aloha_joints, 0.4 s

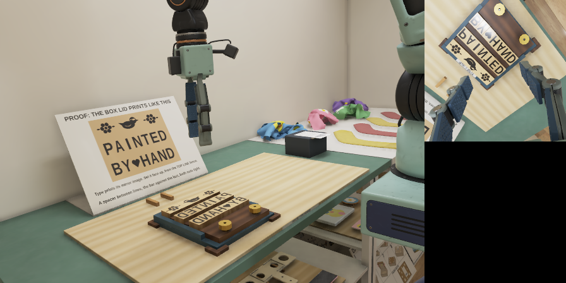R joints -71 21 -51 101 17 66 133, 427 224 228, 1 0 -100, -88 47 -1, 80. Torso joints 294. Base. Camera -134 728 379, 70 -68 -22, -71 -70 -8
[-1.239, 0.358, -0.891, 1.767, 0.298, 1.150, 2.314, 0.58, 0.294, 0.000, 0.000, 0.000]

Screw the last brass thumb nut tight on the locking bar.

[-1.201, 0.371, -0.891, 1.692, 0.297, 1.216, 2.296, 0.58, 0.294, 0.000, 0.000, 0.000]
